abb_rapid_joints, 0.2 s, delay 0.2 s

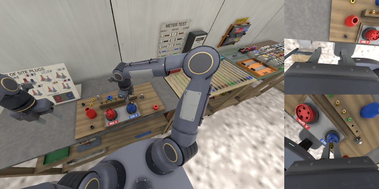R joints -6 30 30 100 -33 69 -2, 416 -58 171, 0 0 -100, 79 -61 0, 11. L joints -17 0 -22 101 -20 78 0, 368 318 249, 0 0 -100, 0 -100 0, 63. Torso joints 530. Base. Camera 43 -25 678, 58 -21 -78, -34 -94 0
T_ROB_R: MoveAbsJ [-6.0,29.9,30.3,100.0,-33.4,69.4,-1.6], vmax, fine, tool0;
T_ROB_R: g_MoveTo 10.6;
T_ROB_L: MoveAbsJ [-17.3,0.0,-21.6,101.4,-20.5,77.6,0.2], vmax, fine, tool0;
T_ROB_L: g_MoveTo 63.3;
Set_torso [530.5];
Set_base [0.0,0.0,0.0];

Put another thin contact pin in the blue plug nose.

T_ROB_R: MoveAbsJ [-5.9,31.2,29.4,101.3,-34.5,67.0,-0.9], vmax, fine, tool0;
T_ROB_R: g_MoveTo 0.0;
Set_base [-0.1,-0.1,0.0];
